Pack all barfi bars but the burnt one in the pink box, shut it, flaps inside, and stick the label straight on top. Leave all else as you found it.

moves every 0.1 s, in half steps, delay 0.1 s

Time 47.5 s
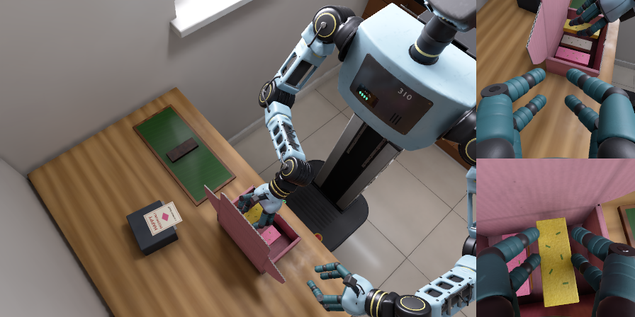C562 R518751328447578467447499585035t519474631i519526631m481527631r481474631e542722422 L560721281435564541553500585023t519520631i519481631m481481631r481520631e661704295

R500550504t500489500i500511500m500496498r500504497
Rm500498498r500502498
Rm500499498r500501498
Rm500501499r500500499
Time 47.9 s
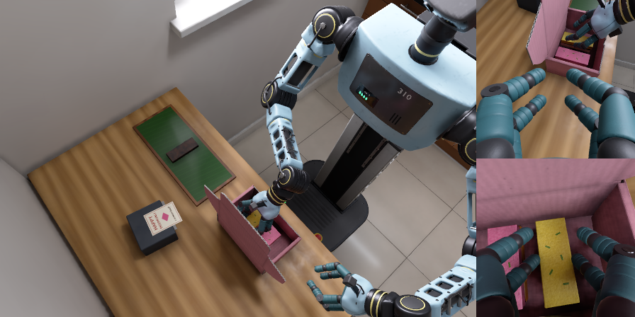C562 R518759328447578466446500584054t519464631i519535631m481528630r481472630e543723423 L560721281435564541553500585023t519520631i519481631m481481631r481520631e661704295

Rm500502500r500498500
Rm500503500r500497501
Rm500505501r500495501
R500494502m500506501r500494501
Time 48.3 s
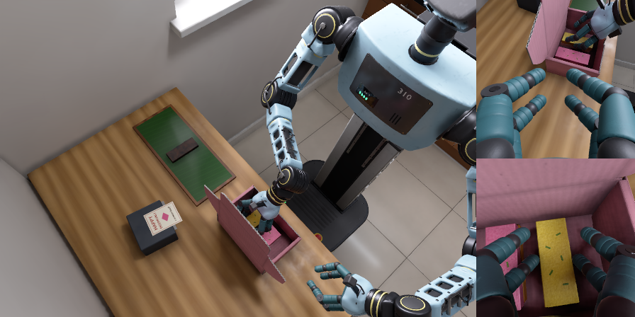C562 R518760328447578466446500584057t519463631i519536631m481530630r481470630e543723423 L560721281435564541553500585023t519520631i519481631m481481631r481520631e661704295

R505460508m500505501r500495501
R511416511
R512384517498492500500r500498500e478488500
R506372522498484500500e469484507
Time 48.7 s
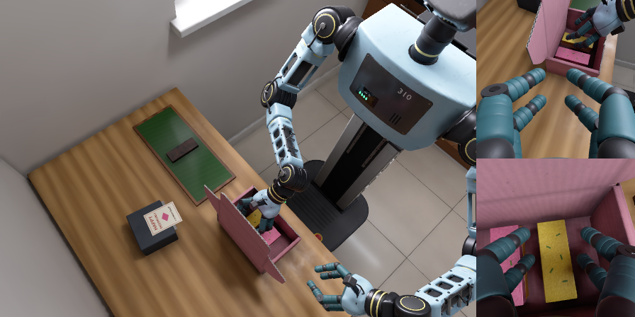C562 R519753329447578466446500584057t519463631i519536631m481536631r481465631e542722423 L560722281435564541553500585023t519520631i519481631m481481631r481520631e661704295

R495374527494472501500e454480525
R483382534492462501500i500499500m500499500r500501500e448478541
R477404534490454501500t500504499i500493499m500493499r500507499e449478557
R477428532490450503500t500504500i500496500m500496500r500503500e452476567
